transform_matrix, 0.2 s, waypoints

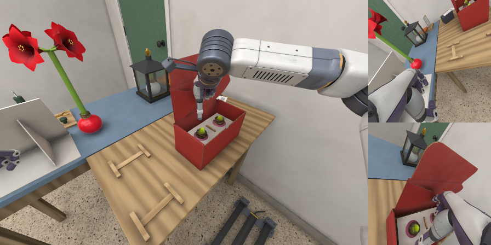R 553 -83 1018, -1 0 -100, 100 -8 -1, 72, tips 15 -12 123, 15 106 123, 6 44 75, -10 40 66, -21 39 60. L 344 441 959, 1 0 -100, -94 34 -1, 25, tips 16 -19 107, 17 -75 107, 6 -43 74, -10 -40 66, -21 -39 59. Base. Head -4 40. Camera 135 -5 1297, 77 -5 -64, -6 -100 0
right matrix: 0.082 0.997 -0.006 0.553 0.997 -0.082 0.001 -0.083 0.001 -0.006 -1.000 1.018; gripper: 0.072; thumb: 0.015 -0.012 0.123; index: 0.015 0.106 0.123; middle: 0.006 0.044 0.075; ring: -0.010 0.040 0.066; little: -0.021 0.039 0.060
left matrix: -0.340 -0.941 0.007 0.344 -0.941 0.340 0.001 0.441 -0.003 -0.006 -1.000 0.959; gripper: 0.025; thumb: 0.016 -0.019 0.107; index: 0.017 -0.075 0.107; middle: 0.006 -0.043 0.074; ring: -0.010 -0.040 0.066; little: -0.021 -0.039 0.059
base: 0.000 0.000 0.000
head: -0.062 0.697

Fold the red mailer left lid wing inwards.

right matrix: 0.082 0.997 -0.003 0.552 0.997 -0.082 0.003 -0.083 0.003 -0.003 -1.000 1.018; gripper: 0.073; thumb: 0.015 -0.013 0.123; index: 0.015 0.108 0.123; middle: 0.006 0.044 0.074; ring: -0.010 0.040 0.067; little: -0.021 0.038 0.060
left matrix: -0.339 -0.941 0.007 0.344 -0.941 0.339 0.000 0.441 -0.002 -0.006 -1.000 0.959; thumb: 0.016 -0.019 0.106; ring: -0.010 -0.040 0.065
head: -0.061 0.695
